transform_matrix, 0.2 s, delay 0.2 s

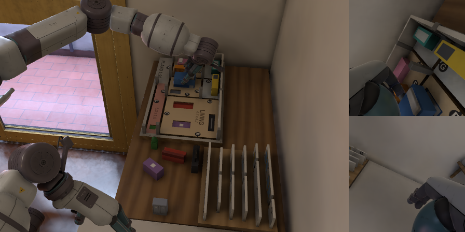R 651 -74 250, 0 -1 -100, 100 -5 0, 119, tips 21 -14 152, 30 130 154, 6 130 155. L 574 809 48, -46 -14 -88, 20 -98 5, 33, tips 21 -22 153, 21 -94 154, 9 -56 79. Base. Camera 947 -425 1042, -23 68 -70, 95 33 0
right matrix: 0.052 0.999 0.004 0.651 0.999 -0.052 -0.006 -0.074 -0.006 0.005 -1.000 0.250; gripper: 0.119; thumb: 0.021 -0.014 0.152; index: 0.030 0.130 0.154; middle: 0.006 0.130 0.155
left matrix: 0.864 0.201 -0.461 0.574 0.152 -0.978 -0.140 0.809 -0.479 0.051 -0.876 0.048; gripper: 0.033; thumb: 0.021 -0.022 0.153; index: 0.021 -0.094 0.154; middle: 0.009 -0.056 0.079
base: 0.000 0.000 0.000

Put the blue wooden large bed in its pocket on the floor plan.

left matrix: 0.863 0.217 -0.456 0.575 0.163 -0.974 -0.155 0.808 -0.478 0.060 -0.876 0.038; gripper: 0.018; thumb: 0.022 -0.041 0.150; index: 0.024 -0.076 0.151
